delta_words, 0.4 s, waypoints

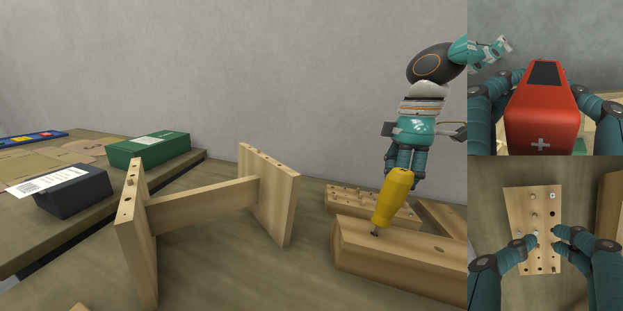R 365 197 330, 0 100 -4, -42 -4 -91, 18, tips 0 -18 146, 12 17 146, -12 17 147. L -527 -67 -33, -1 100 -2, -84 1 54, 35, tips 0 25 144, 12 -27 146, -12 -27 146. Base. Head 0 22. Camera 1067, 0 38 93, 100 0 0

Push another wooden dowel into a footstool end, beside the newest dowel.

R right 13 down 21 tipaway 1 ccw 1 open 1t500500500i500500500m500500500 L right 0 tipleft 1 close 15t500456473i500539482m500539482 B500500500
